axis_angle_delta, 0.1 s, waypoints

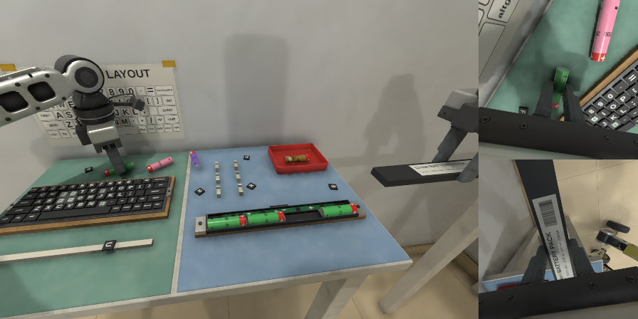R 529 -203 99, 0 0 -100, -86 -51 0, 36. L 369 458 20, 0 1 -100, -55 -83 -1, 17. Base. Head 23 35. Camera 121 34 314, 75 32 -57, 39 -92 0

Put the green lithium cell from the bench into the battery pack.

right position: 0.0 0.0 0.0; rotation: -0.07 -0.25 0.96 0.7; gripper: 2.6
left position: 0.0 -0.2 1.6; rotation: -0.68 -0.73 -0.11 0.1; gripper: 0.0
base: -0.1 0.0 0.0
head: -0.3 0.0
